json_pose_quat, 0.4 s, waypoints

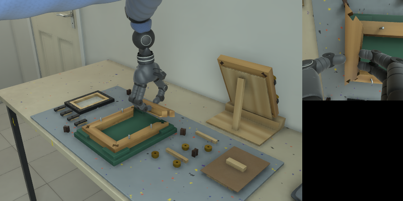R 844 -168 85, 6 -5 -100, -100 1 -6, 26, tips 0 -27 158, 15 22 160, -15 22 160. Base. Camera 154 -921 614, 61 66 -44, 73 -68 -1
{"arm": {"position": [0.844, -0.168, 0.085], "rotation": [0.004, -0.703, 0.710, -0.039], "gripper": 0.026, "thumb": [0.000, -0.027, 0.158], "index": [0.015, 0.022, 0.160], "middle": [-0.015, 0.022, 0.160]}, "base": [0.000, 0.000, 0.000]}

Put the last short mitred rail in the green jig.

{"arm": {"position": [0.842, -0.153, 0.065], "rotation": [0.005, -0.706, 0.707, -0.039], "gripper": 0.012, "thumb": [0.000, -0.015, 0.153], "index": [0.015, 0.012, 0.156], "middle": [-0.015, 0.012, 0.155]}}
